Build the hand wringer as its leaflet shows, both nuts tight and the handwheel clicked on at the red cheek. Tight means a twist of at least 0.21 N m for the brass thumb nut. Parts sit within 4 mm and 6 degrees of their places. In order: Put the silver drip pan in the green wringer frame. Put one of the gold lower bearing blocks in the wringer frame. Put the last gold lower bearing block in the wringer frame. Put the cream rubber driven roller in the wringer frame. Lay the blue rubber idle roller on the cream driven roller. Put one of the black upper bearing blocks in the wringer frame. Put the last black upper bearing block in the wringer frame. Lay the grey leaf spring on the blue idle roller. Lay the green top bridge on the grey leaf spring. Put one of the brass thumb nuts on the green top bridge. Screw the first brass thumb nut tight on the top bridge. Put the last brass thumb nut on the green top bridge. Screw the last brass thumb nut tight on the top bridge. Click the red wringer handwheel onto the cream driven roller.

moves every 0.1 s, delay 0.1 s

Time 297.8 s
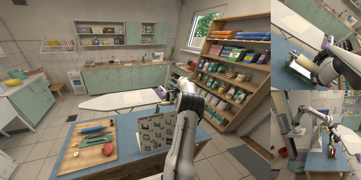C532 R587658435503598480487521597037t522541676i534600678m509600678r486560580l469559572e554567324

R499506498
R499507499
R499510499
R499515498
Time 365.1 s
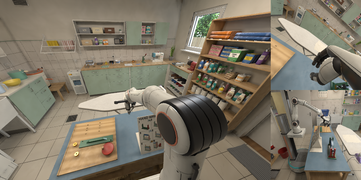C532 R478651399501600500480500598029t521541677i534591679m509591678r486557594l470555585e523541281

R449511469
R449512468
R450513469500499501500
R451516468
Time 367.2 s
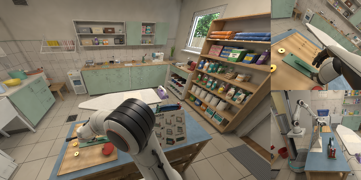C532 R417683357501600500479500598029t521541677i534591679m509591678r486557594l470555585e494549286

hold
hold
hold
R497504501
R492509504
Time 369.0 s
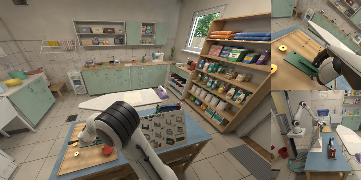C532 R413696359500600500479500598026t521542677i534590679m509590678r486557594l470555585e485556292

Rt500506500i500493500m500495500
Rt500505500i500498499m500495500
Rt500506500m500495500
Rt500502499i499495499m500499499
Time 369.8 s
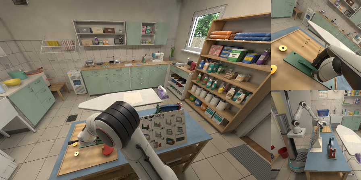C532 R413696359500600500479500598009t521551677i534581679m509582678r486557592l470555583e485556292

R503483500t502522492i497487495r500500496l501501496
R508471503r500500496
R515462506i497488496m499490496r500501496l500501497
R526459511499501500500t503521493r500501496l500501497
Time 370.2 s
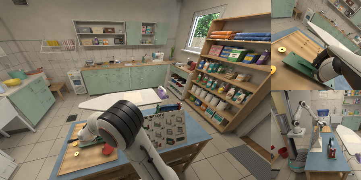C532 R414690359500600500479500598008t520552676i534581678m509582678r486557587l471556578e489553290

R536458515
R543460518500501500500r499501496l500501497
R548462520
R551467522
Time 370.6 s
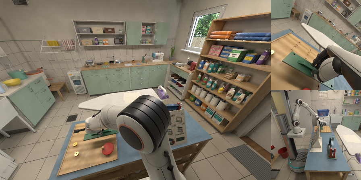C532 R428674365499600500480500598008t520552676i534581679m508582678r486558583l470558575e504545284

R553469523500501499500r500502498l500501499
R554472523
R556473523
R556476523500501500500r499502499
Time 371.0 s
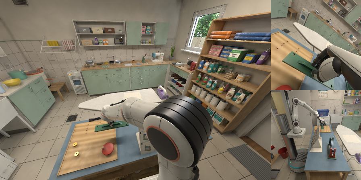C532 R450661375500600500481500598008t520552676i534581679m508582678r486560580l469559573e518541278

R556478523
R556479523500501499500
R556480524
R556482524501501499500
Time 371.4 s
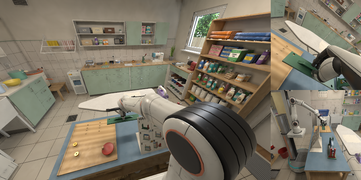C532 R474652385499600499482500598008t520552676i534581679m508582678r485561579l469559572e525540272

R556484523
R557484524
R558486524500501498500
R558488524
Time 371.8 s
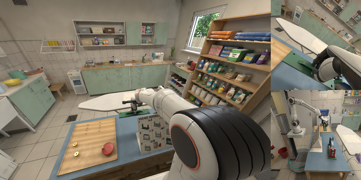C532 R497646396498600500482500598008t520552676i534581679m508582678r485561579l469559572e527540272

R558488524501501499500
R558489524501501499500
R558491524
R558492524500501499500
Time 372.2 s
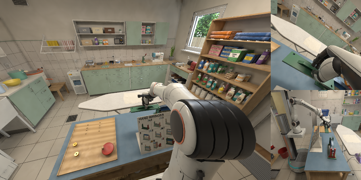C532 R522642407499600500483500599008t520552676i534581679m508582678r485561579l469559572e529540279

R558493523
R559494524501501499500
R558496524
R557497523501502499500
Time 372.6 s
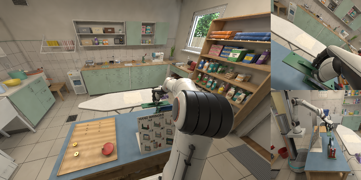C532 R547639418499600499484501599008t520552676i534581679m508582678r485561579l469559572e535543291

R557499523
R553501521
R547504519501501499500
R539507516
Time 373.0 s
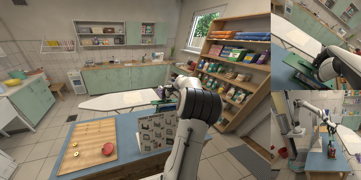C532 R571640428499600499486501599008t520552676i534581679m508582678r485561579l469559572e544550304

R531511513501501499500
R520513508
R509514503501501499500
R502509500
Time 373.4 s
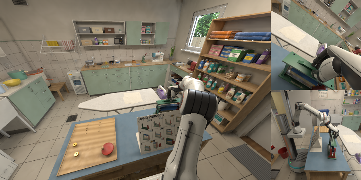C532 R586646434499600499486501599008t520552676i534581679m508582678r485561579l469559572e552557312

R500503499
hold
hold
hold
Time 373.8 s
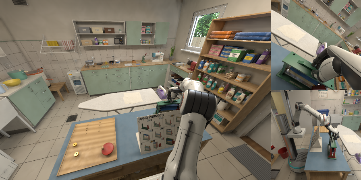C532 R587649435500600499487500599008t520552676i534581679m508582678r485561579l469559572e553558313

hold
R498497499
R497497498
R497497498
hold
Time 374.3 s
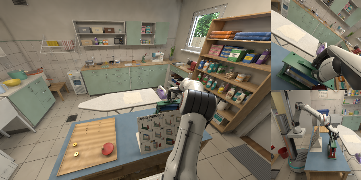C532 R586649435500600500487500599008t520552676i534581679m508582678r485561579l469559572e552558313

hold
R499498499501501500500
R499500499502503500500
R499500499502503500500
R499498499502502500500
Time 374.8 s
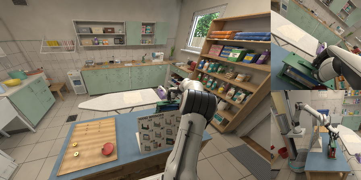C532 R586649435500600501489499599008t520552676i534581679m508582678r485561579l469559572e552557312

hold
hold
hold
R499498498
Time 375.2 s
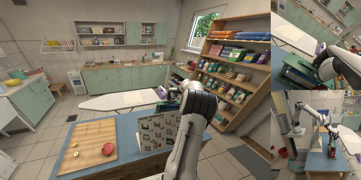C532 R586650435499600502491497600008t520552676i534581679m508582678r485561579l469559572e551556312

R499499498
R499499498
R500500498
R500501498
